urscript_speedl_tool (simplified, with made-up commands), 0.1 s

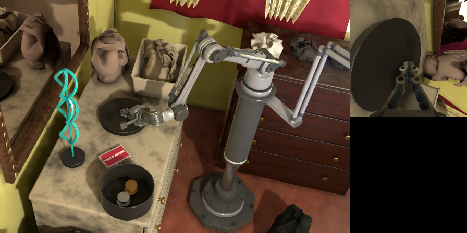R -84 1429 1371, -54 56 62, -36 -83 43, 0. Camera 1466, 7 72 69, 100 -9 0

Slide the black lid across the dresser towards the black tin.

speedl(in_tool([-0.041, -0.058, -0.093, -0.02, -0.09, 0.09]), a=5)
rq_move(255)
